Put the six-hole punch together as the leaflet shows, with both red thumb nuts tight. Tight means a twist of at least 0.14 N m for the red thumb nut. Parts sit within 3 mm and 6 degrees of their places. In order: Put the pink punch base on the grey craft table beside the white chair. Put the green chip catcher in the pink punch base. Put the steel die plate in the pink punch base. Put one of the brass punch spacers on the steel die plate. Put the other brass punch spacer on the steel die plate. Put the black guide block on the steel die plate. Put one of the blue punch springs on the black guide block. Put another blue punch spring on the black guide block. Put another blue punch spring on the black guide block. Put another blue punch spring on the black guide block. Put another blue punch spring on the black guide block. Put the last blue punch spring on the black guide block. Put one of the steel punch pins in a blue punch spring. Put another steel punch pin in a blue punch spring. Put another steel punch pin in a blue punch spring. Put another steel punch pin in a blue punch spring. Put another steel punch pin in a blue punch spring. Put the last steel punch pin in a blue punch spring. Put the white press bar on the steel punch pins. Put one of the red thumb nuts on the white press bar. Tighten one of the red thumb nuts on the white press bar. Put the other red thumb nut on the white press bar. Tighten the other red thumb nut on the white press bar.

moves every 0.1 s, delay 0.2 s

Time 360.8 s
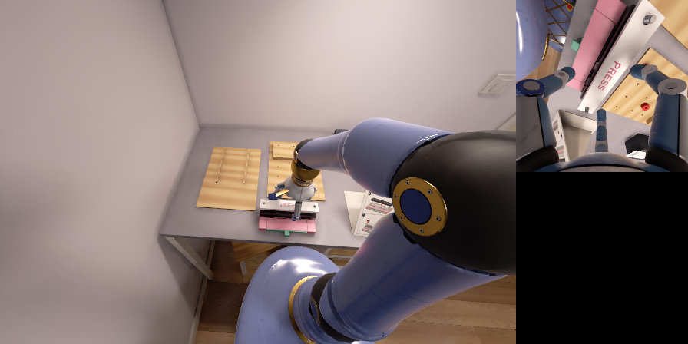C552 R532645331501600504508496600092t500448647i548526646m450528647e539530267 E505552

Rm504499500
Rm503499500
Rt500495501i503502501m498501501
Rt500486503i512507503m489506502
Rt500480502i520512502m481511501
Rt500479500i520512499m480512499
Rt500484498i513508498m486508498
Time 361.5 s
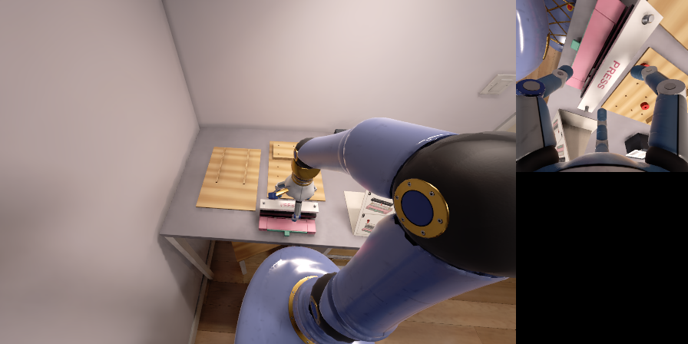C552 R532645331501600504508496600108t500438649i554531649m446531649e539530267 E505552

Rt500491498
hold
hold
R499500505500492500500t500503500i498498500m503498500
R497500510500483499500t500509500i493496500m508496500
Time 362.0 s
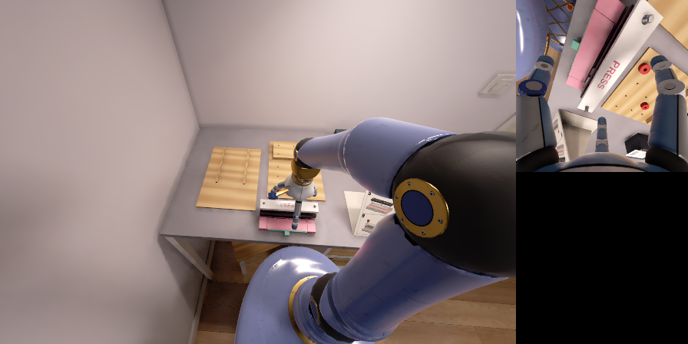C552 R532645331501600504508496600142t500418647i571541647m429541647e539530267 E505552

R495500516500473499500t500511499i491494499m510494499
R493499520500465499500t500510499i491495499m509495499
R492499522499462499500t500507499i491495499m509495499
R492499523499461499500t500506500i490494500m510494500
R493500524500460500500t500505500i490494500m511494500
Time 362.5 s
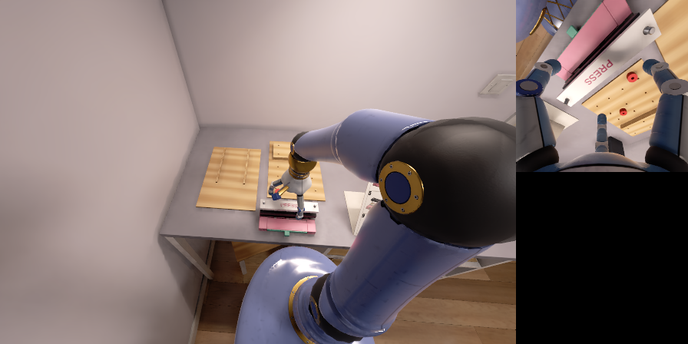C552 R529645340500600503457498590118t500432646i558534647m442533646e538531275 E505552

R493500524500460500500t500506500i489494500m511494500
R492500524500459499500t500507500i490494500m511494500
R492501523500460499500t500508500i490494500m511494499
R493507519500461499500t500509500i490494496m510494495
R495513516500463500500t500509500i489494492m510494491
